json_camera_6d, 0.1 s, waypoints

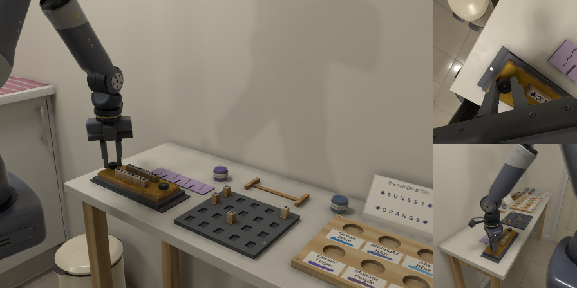R -276 49 1110, -1 93 36, 97 -8 23, 23. Camera 493, 1 -93 -36
{"arm": {"position": [-0.276, 0.049, 1.110], "rotation": [-0.245, -0.348, 0.905, 0.970, -0.078, 0.232], "gripper": 0.023}}

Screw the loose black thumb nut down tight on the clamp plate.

{"arm": {"position": [-0.276, 0.049, 1.111], "rotation": [0.231, -0.345, 0.910, 0.973, 0.088, -0.214], "gripper": 0.020}}
